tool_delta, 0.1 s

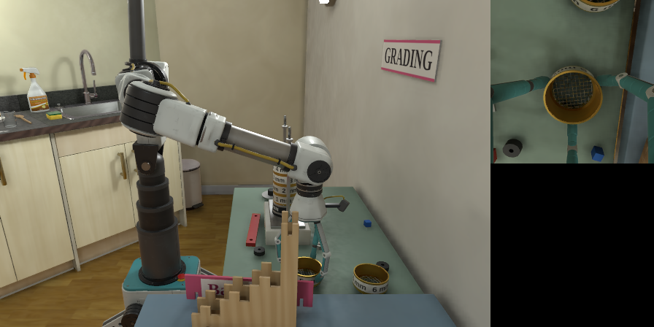R 139 538 758, 0 100 0, -52 0 -85, 73, tips 0 -41 199, 38 22 199, -38 22 199. Base. Camera 569, -1 33 95, 100 2 0

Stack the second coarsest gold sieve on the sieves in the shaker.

R500500495500500500485t500518497i474484494m526485494 B500500500
